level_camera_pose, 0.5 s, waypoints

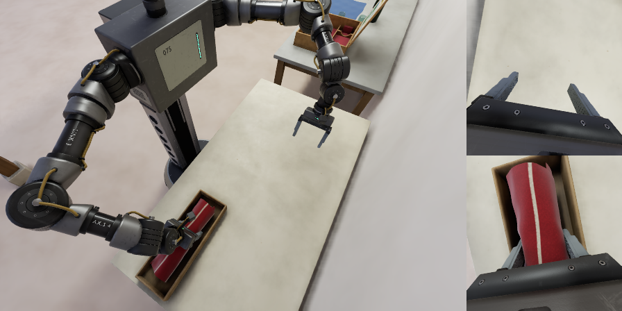R -175 846 176, 22 91 35, 85 0 -53, 69. L 298 733 515, -22 91 -34, -84 0 54, 100. Base. Camera 884, -1 86 51, 100 2 0
R456711294522591535585500447069 L574683379478591466416500554100 B500500500

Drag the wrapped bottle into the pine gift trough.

R456711294522591535585500447055
